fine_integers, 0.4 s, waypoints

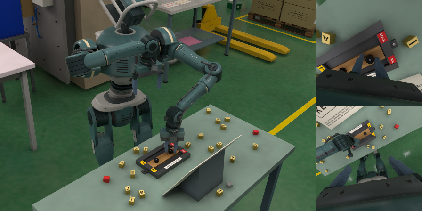R 349 -51 369, 0 0 -100, 0 -100 0, 110. L 418 55 37, -1 -1 -100, 44 90 -1, 32. Base. Camera 1587 -788 1163, -72 46 -52, 51 86 6
34891,-5095,36908,-31403,14,-4,11000,41782,5512,3677,-7167,-30541,118,3170,0,0,0

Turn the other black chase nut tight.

34889,-5095,36901,-31405,14,-3,11000,41859,5571,3713,7082,-30550,42,3170,-1,13,0
